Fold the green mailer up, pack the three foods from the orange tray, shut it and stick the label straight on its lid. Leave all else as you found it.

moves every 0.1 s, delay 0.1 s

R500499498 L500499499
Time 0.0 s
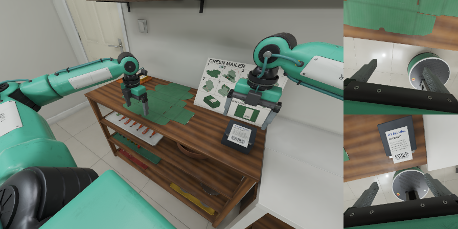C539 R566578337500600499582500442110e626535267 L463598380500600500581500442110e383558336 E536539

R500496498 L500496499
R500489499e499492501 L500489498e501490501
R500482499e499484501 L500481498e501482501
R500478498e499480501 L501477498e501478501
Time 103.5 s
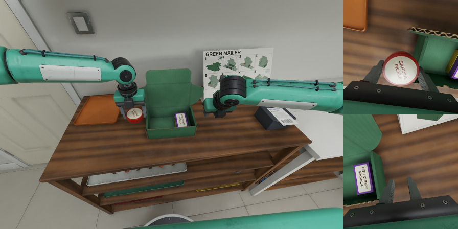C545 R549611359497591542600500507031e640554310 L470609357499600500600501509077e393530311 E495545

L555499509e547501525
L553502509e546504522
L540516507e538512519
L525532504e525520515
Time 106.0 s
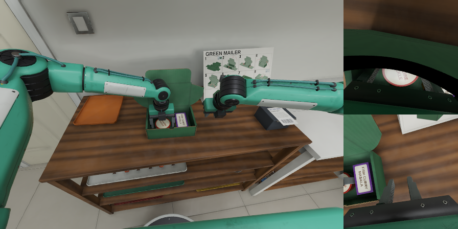C545 R549611359497591542600500507031e640554310 L494632362500600500600500510092e416542325 E495545

L499486499
L499465499
L499450499501500500500e497474493
L499446499e497471491
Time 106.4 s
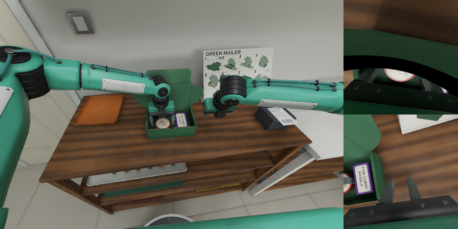C545 R549611359497591542600500507031e640554310 L494623362501600500600499510092e414536322 E495545

L499451500505500501482
L499460502511500502500
L498467504516500502477
L498470504518500501500
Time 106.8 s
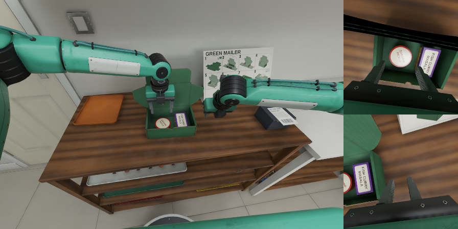C545 R549611359497591542600500507031e640554310 L494604363498599511600500510064e413523318 E495545

L499472503518500501484e499473487
L499473503518500502500
R490500499501500500503 L499473504518500502483
R474501501504499500500 L498472504518501502500
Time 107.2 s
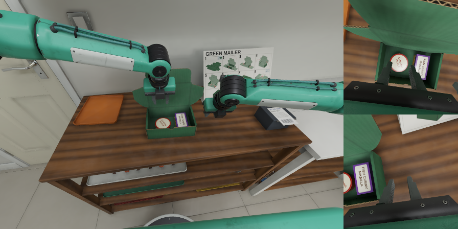C545 R549611359497591542600500507031e639554311 L493592365496593537600500510030e412512312 E495545

R461502502506498500500 L497471504518500501487
R457502501506497500500 L497471505518500501500e503479487
R467502500505498500500 L498469506519500502490
R484500499 L499467507519500502500
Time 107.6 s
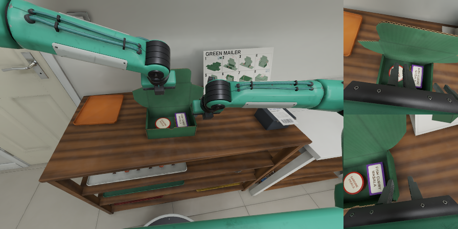C545 R533612360495587549599500510034e627555322 L493580368494579561600500509000e413503306 E495545

R496499499501500500503 L499466509518500502500
L499465512518500502500e504487491
L498469516517502500500e499492493
L498478518515507497500e488501496
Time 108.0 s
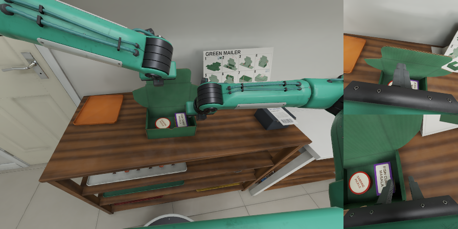C545 R531612360495586550599500510037e626555323 L492567372492563577600501510000e414499303 E495545

L497488519513511494500
L497497518510513493500
L497501518508515493500
L498503518507516492500
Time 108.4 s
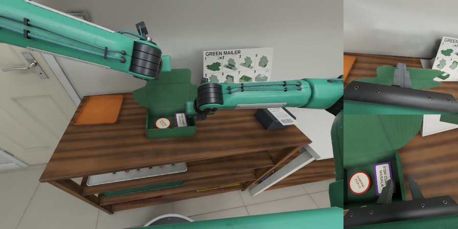C545 R531612360495586550599500510037e626555323 L492561381510545589599492493000e403505302 E495545

L498502513506512494500e475523502
L498500505503506497500
hold
hold
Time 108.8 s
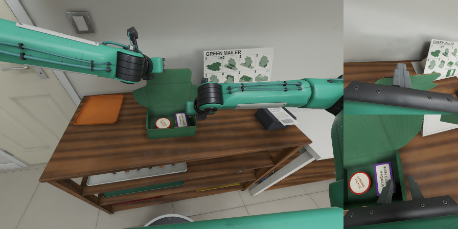C545 R531612360495586550599500510037e626555323 L491562386525538589597487478000e396510302 E495545

hold
hold
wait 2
L501500499
hold
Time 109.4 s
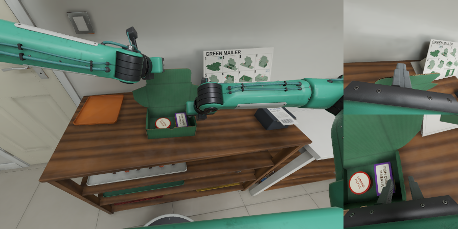C545 R531612360495586550599500510037e626555323 L491562386525538589597487478000e396510303 E495545

L500499499
hold
R500502499500500500494 L499499498501500500500
R499517500e498507502 L500503495506500501500
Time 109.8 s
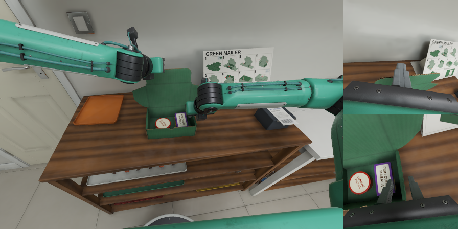C545 R531612360495586550599500510031e626555323 L491562386525538589597487478000e396511303 E495545

R499531501500500500476e497515503 L501506491512500501500
R499524501e497512503 L501504486516500501500
R500509500 L501503481517500502500
L502504480516500502500e503515510
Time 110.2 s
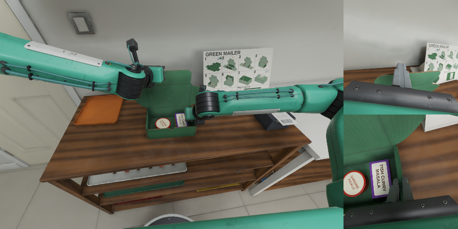C545 R531621361495586551599500510009e625560324 L491564381524518595597494476000e395518307 E495545

L502507481513500501500e505515508
L502510489509500501500
L501514496506500501500
L501520493508500502500
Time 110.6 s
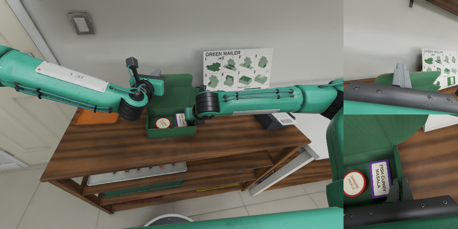C545 R531620361495586551599500510009e626559325 L492563375524500597597499476000e397523311 E495545

L502526485512500503500e511523516
L502530485514500503500e514527518
L502523488515501502500e509535516
L502525491e503539513
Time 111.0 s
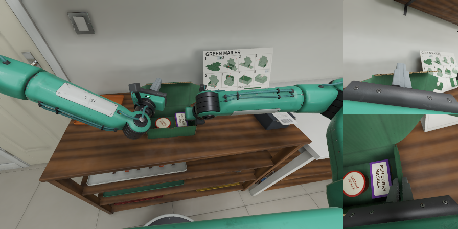C545 R531619361495586551599500510009e626559324 L493572369525480595597508477000e401534317 E495545

L501529496499500500500
L500528501489500499500
L500526504483500499500
L499523509480500498500e493498496
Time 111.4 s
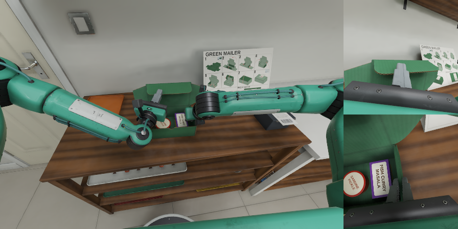C545 R531620361495586551599500510009e626559324 L493584368524490596597504476000e399543319 E495545

L498521515480500498500e493493495
L498516519480500499500e493490494
L498511519481500499500e492488493
L498505512488500499500
